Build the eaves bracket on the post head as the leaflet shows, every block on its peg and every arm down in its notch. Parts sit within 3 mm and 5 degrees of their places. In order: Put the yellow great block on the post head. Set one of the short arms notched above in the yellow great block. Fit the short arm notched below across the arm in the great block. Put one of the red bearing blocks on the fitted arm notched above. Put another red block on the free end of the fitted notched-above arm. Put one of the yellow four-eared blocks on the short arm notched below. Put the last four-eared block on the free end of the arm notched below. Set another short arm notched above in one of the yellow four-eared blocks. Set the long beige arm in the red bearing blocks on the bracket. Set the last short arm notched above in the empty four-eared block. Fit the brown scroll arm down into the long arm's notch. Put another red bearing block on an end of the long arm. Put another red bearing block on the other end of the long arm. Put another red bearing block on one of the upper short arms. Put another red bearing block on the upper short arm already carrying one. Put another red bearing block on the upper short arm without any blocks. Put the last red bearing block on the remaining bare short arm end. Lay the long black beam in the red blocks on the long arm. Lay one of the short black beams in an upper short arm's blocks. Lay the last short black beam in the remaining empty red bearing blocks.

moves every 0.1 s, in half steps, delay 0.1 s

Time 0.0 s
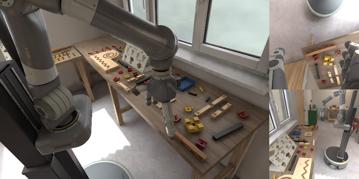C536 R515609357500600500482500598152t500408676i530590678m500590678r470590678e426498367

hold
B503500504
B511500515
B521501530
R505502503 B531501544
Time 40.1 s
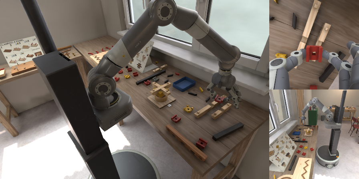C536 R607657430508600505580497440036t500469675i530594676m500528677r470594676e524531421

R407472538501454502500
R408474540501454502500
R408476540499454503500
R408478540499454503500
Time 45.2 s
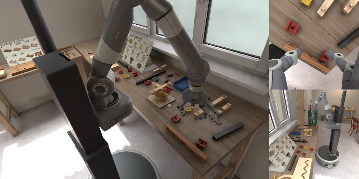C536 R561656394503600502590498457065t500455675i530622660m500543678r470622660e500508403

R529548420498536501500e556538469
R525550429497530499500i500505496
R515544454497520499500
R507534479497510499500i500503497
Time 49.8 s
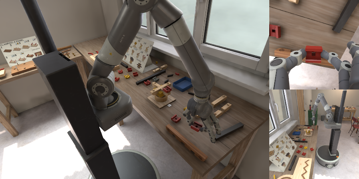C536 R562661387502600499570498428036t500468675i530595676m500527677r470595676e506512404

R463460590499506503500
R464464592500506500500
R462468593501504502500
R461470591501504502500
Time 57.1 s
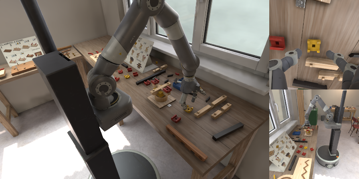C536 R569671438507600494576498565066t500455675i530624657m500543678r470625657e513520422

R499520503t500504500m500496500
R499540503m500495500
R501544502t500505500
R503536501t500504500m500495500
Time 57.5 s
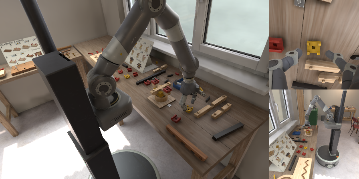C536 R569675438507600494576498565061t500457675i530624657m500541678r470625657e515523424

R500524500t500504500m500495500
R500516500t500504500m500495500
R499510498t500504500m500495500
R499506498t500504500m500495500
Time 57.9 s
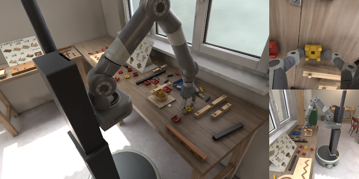C536 R569681438507600494576498565051t500461675i530624657m500535678r470625657e518526426

Rt500504500m500495500
Rt500504500m500496500
Rt500504500m500496500
Rt500504500m500496500
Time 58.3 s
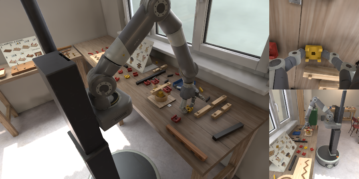C536 R569682438507600494576498565042t500464676i530624657m500530678r470625657e519527426

Rt500501500m500495500
Rt500505499i500498502m500492498r500499501
Rt500512497i500493506m500482494r500495504
Rt500518495m500475490r500491508
Ri500492506
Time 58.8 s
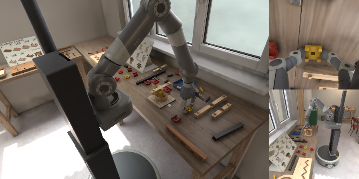C536 R569682438507600494576498565037t500466675i530621661m500526678r470622660e519527426

Rt500518495i500492506m500475491r500492506
Ri500492506r500492506
Ri500492505r500492506
R500498500i500492505r500492505
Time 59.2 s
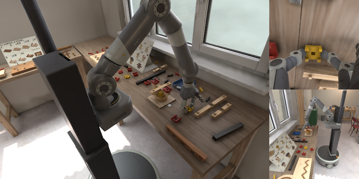C536 R569682438507600494576498565036t500467675i530611668m500526677r470612667e519527426

R500492500i500492505r500496503
R500480500i500492505
R499470503i500493504r500498501
R502456513500510500500i500496502r500500499
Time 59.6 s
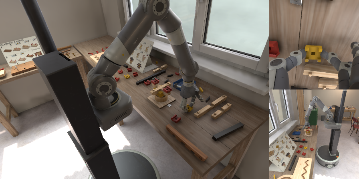C536 R569679438507600494576498565036t500467675i530602674m500526677r470608671e518525425

R505444529500522500500
R508438552500538500500i500498500
R507438568500552500500
R504442574499560503500i500497501
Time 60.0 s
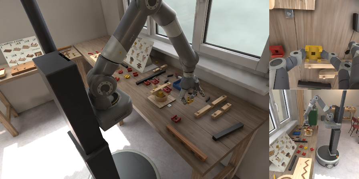C536 R570667446506600493588498547036t500467675i530598675m500526677r470602674e511520428

R497448571499560503500
R490454565500560500500e473496531
R482460563500562500500
R475464557500562500500
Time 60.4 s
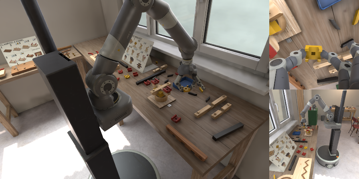C536 R569656461502600491600498502036t500467675i530596676m500526677r470602674e504519436

R466468553500560500500
R459470548500560500500
R454474541501560502500
R446480539501560502500
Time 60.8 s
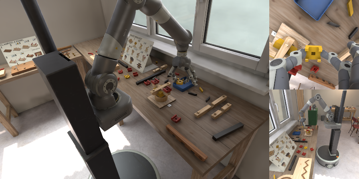C536 R561649473498600491590498456036t500467675i530595676m500526677r470602674e496517442

R438488533498560501500
R437498527498556501500
R444506522501548502500
R462518513501532502500
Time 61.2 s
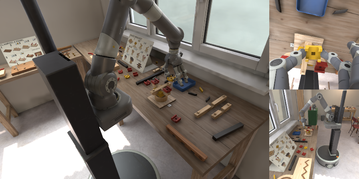C536 R547647480494600493562498422036t500467675i530595676m500526677r470602674e488514445

R478524505500516500500
R490516503500506500500
hold
hold
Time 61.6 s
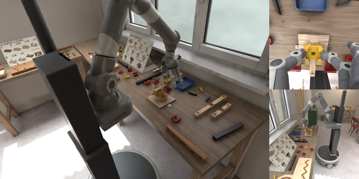C536 R543650481493600494552499415036t500467675i530595676m500526677r470602674e486515447

R502504499
R500508500
R500510500498500501500
R500512500
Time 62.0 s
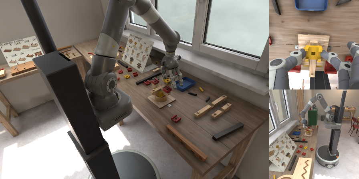C536 R543652481492600494553499415036t500467675i530595676m500526677r470602674e486515447

R502514499
R502514499
hold
hold
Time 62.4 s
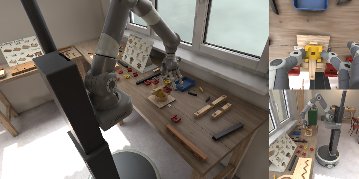C536 R543654481492599493553498415036t500467675i530595676m500526677r470602674e488516449

hold
Rt500513497i500499500m500481494r500505497
R500498500t500504499i500499500m500493498r500502499
Rt500499500i500501500m500501500r500501500
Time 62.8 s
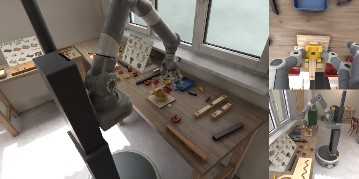C536 R543654481492599493553498415037t500467676i530594676m500527678r470603674e488516449

Rt500498500i500501500m500502500r500499500
R500496500t500497500m500503500
R500492500t500496500m500503500
R500482500t500487500i500514492m500514500r500512493
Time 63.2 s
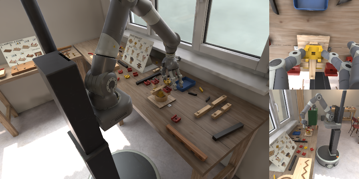C536 R543653481492599493553498415042t500464676i530596676m500530678r470601674e488516449

R498472501t500489500i500517491r500516489
R491460509t500493500i500517490
R479452520502502499500i500516489r500506496
R459458539i500511491r500512490
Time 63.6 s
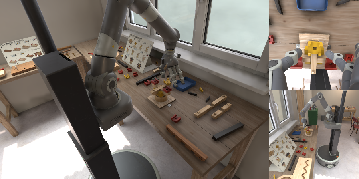C536 R542646482493600494552499415064t500455676i530613667m500542678r470612667e485514446

R442470558501502497500i500509492
R430484571502502495500i500504496
R427494573503504496500
R427504573503504496500
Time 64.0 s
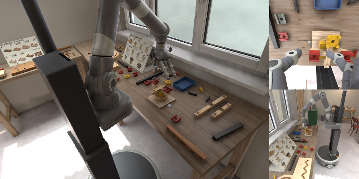C536 R529641495495600495551498414065t500455676i530620662m500543678r470623658e476510446

R429510572503504496500r500501499
R425514574503502496500
R425516574503502496500
R427518573503504496500
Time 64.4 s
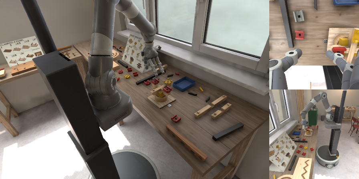C536 R513643511498600497548498413065t500455676i530620661m500543678r470624657e469511451

R429522572504504496500
R429524572504502496500
R428526570503502496500
R428528570503504496500
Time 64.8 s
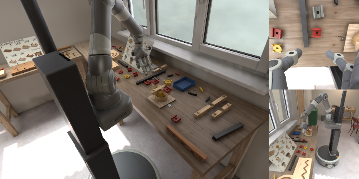C536 R497648527501600499546498411065t500455676i530620661m500543678r470625657e462516459

R430532569504504496500
R430534569504502496500
R431536568504502496500
R433540567504502496500
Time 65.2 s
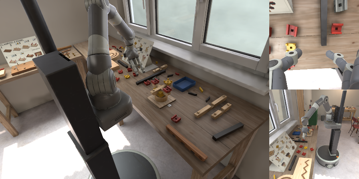C536 R481655543505600500544498410065t500455676i530620661m500543678r470625657e453523469

R435544566503502496500e465550542
R440546559503504496500e469552540
R449548550503502496500e471550537
R465542533
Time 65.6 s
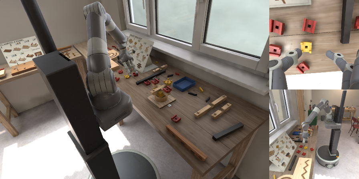C536 R468665557508600501541498409065t500455676i530620661m500543678r470625657e445535478

R484534517504500498500
R496518506
hold
hold
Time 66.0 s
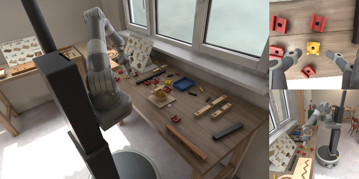C536 R464671560509600502541498409065t500455676i530620661m500543678r470625657e442541483

hold
R500520500t500504500m500496500
R500538500500502500500t500505500m500495500
R500544500m500495500
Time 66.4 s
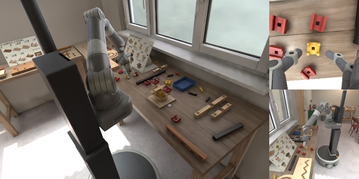C536 R464674560509600502541498409062t500456676i530620661m500542678r470625657e442542483

R502536499t500505500m500495500
R502524499t500505500m500495500
R500516500t500505500m500495500
R500510500t500505500m500495500
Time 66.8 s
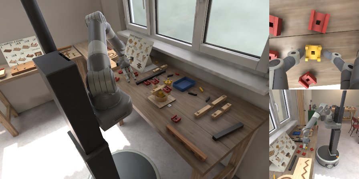C536 R464681560509600502540498409051t500461676i530620661m500536678r470625657e442547486

R499506498t500505500m500495500
Rt500505500m500495500
Rt500505500m500495500
Rt500505500m500495500
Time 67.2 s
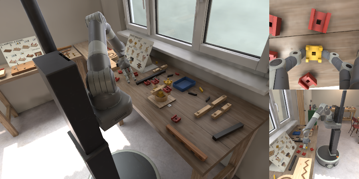C536 R464682560509600502540499409041t500466676i530620661m500530678r470625657e442547486

R502502499498500501500t500503499m500496499
Rt500509498i500502499m500486496r500495505
Rt500515495i500498502m500476491r500493506
R500500500t500517494i500494505m500474490r500493506
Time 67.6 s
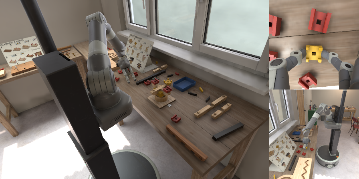C536 R464682560508600502540498409037t500468676i530620661m500528678r470621660e442548487

R500498500t500518495i500492506m500474491r500492506
R500492500t500518495i500491506r500492506
R500480500i500494505r500492506
R500468496i500492505r500492505
